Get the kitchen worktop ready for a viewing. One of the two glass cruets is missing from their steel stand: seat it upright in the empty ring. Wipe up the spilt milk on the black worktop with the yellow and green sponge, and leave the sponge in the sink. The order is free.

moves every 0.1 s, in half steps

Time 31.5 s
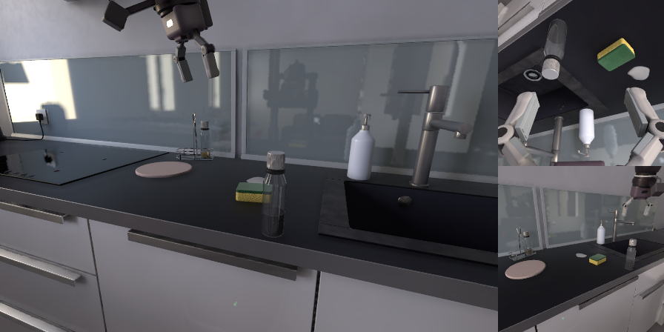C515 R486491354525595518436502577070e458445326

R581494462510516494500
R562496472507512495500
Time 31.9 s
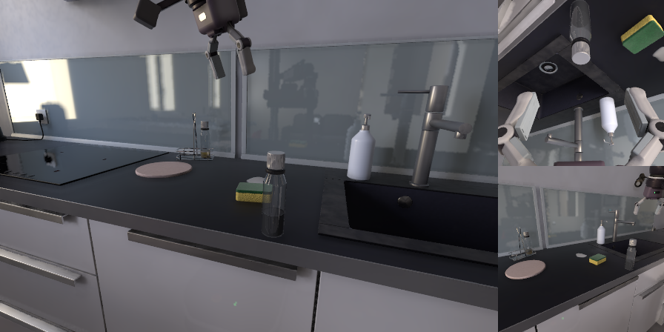C515 R498490348528594520443500582070e468445320

R508500497501502498500
hold
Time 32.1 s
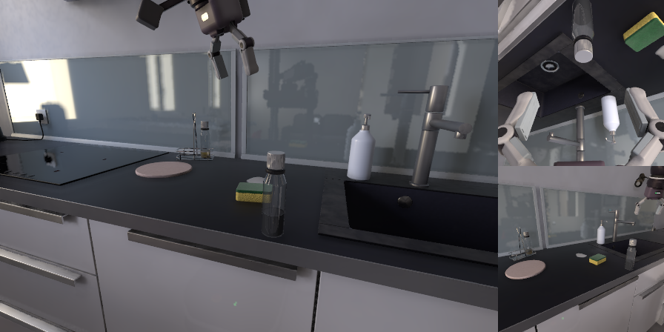C515 R499490348529594520443500582070e468445320

hold
hold
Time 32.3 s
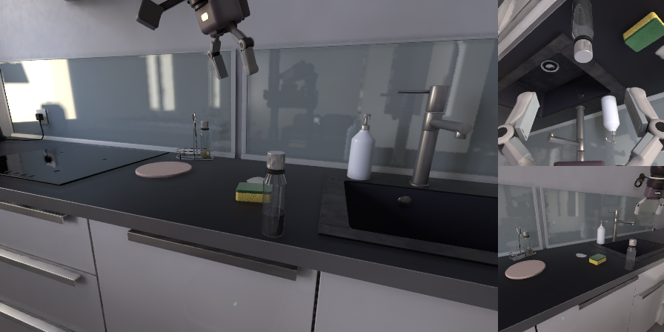C515 R499490348529594520443500582070e468445320

hold
R500502500
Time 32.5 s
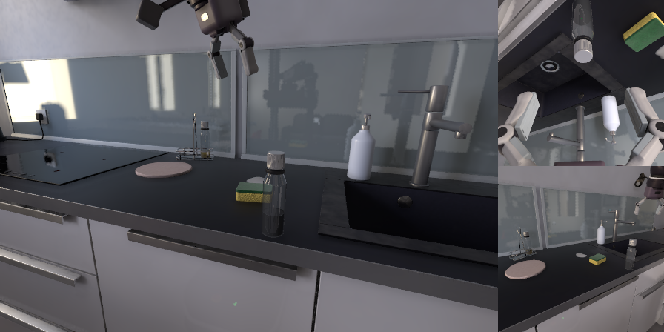C515 R499491348529594520443500582070e468445320

R500512500e500514500
R500528500e500528500
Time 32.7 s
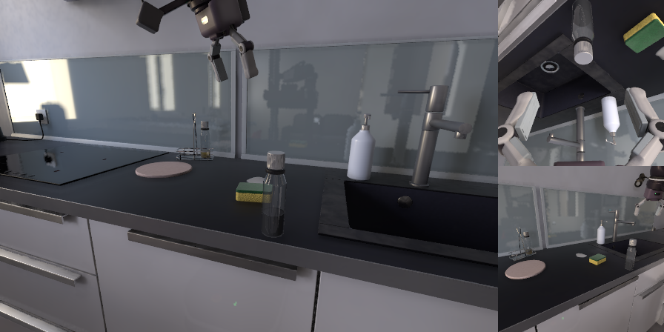C515 R499492348529594520443500582070e468446320

R500542500e502540501
R500550500e504544502
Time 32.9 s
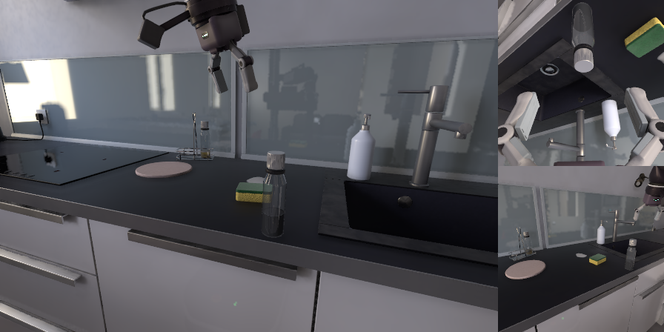C515 R499497348529594520443500582070e468450320

R502556501e505544503
R502556501e504544502
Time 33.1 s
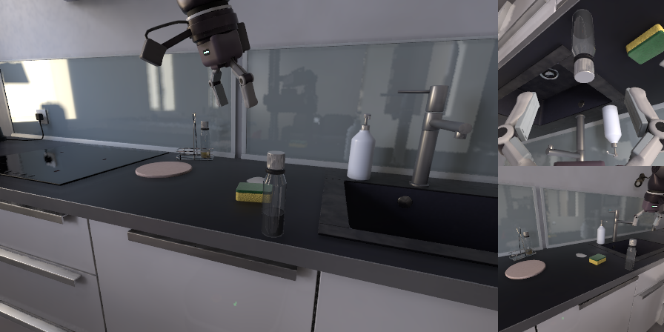C515 R499503348528594519443500582070e469455320

R500554500e502542501
R500556500e500542500
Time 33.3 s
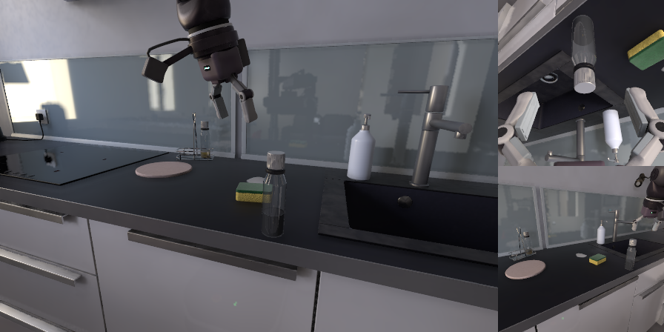C515 R499508348528594519443500582070e469460320

R500552500e500542500
R500552500e498542499
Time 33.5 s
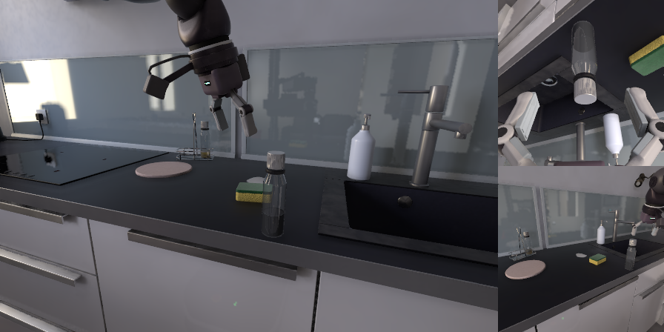C515 R499513348528594519443500582070e469465320

R500554500e500542500
R500554500e502542501
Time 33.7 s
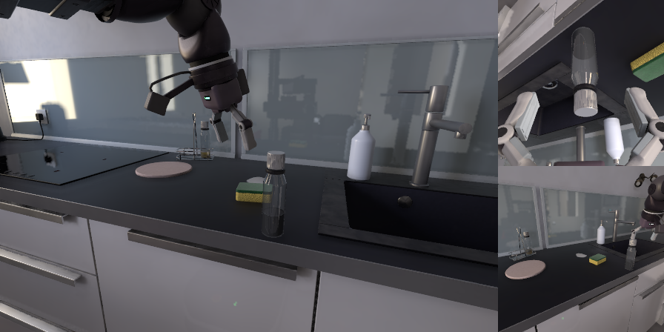C515 R499518348528594519443500582070e469470320

R500552500e500542500
R500546500e496544498
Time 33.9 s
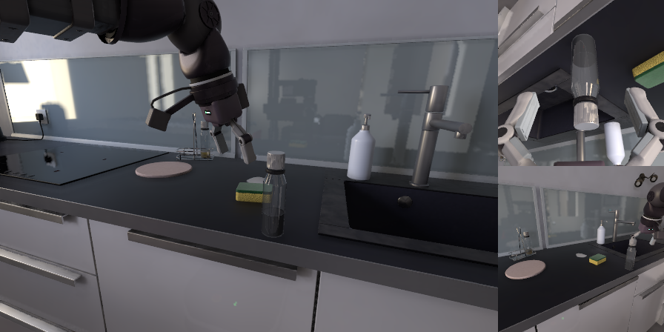C515 R499523348528594519443500582070e469475320

R500532500e496534498
R500514500e498516499
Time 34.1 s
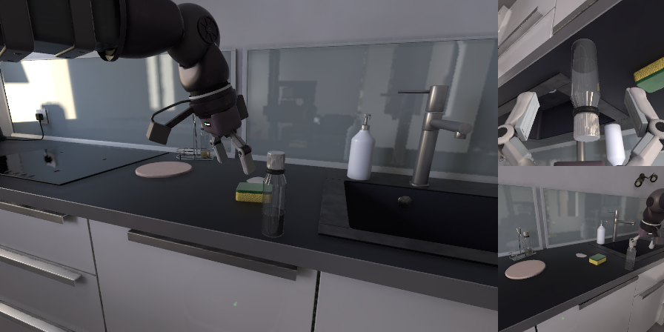C515 R499526348529594520443500582070e468480320

hold
hold
